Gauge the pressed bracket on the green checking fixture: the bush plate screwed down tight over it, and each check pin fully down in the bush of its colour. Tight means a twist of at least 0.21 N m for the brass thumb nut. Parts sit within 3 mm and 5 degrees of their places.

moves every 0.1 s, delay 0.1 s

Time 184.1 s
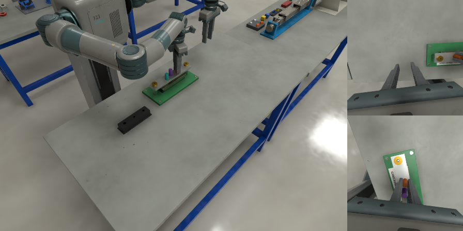C549 R506690495500600500541500409018e464622421 L547672539500600500436500423040e543615622

R499500500500500499513
hold
hold
R498493500
R498482500
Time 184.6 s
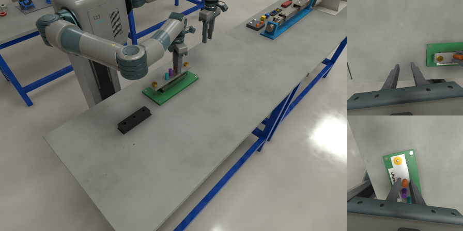C549 R506691495501600500541500409031e464622421 L547672539500600500436500423040e543615622

R497467498
R496452496
R490446490
R483447481
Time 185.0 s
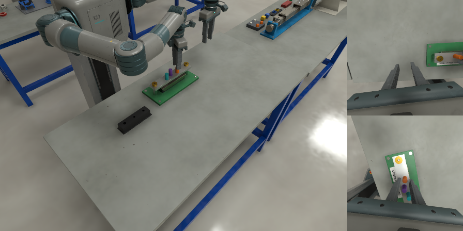C549 R505681494501600500541500409031e464616420 L547672539500600500436500423040e543615622

R479458476
R480471477500500501500
R486484484
R493493492
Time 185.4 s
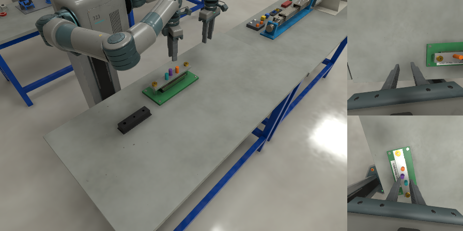C549 R499664486501600500541500409031e456606412 L547672539500600500436500423040e543615622

hold
R498499500
hold
hold
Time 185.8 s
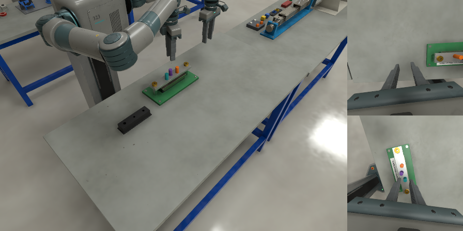C549 R498663485500600500541500409031e456606412 L547672539500600500436500423040e542615622

hold
hold
hold
hold
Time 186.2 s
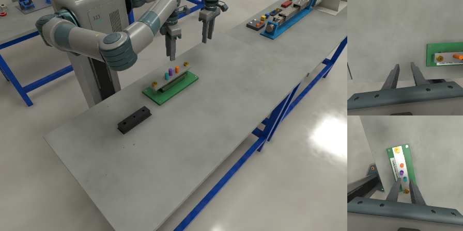C549 R498663485500600500541500409031e456606412 L547672539500600500436500423040e543615622

hold
hold
hold
hold
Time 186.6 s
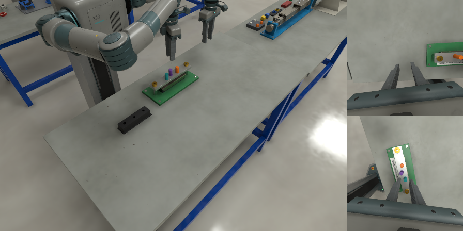C549 R498663485500600500541500409031e456606412 L547672539500600500436500423040e543615622

hold
hold
hold
hold
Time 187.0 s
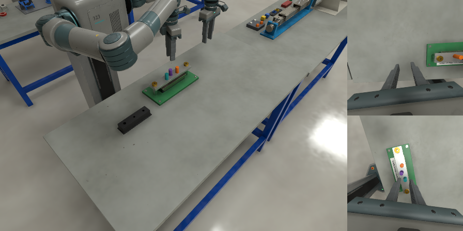C549 R498663485500600500541500409031e456606412 L547672539500600500436500423040e543615622

done
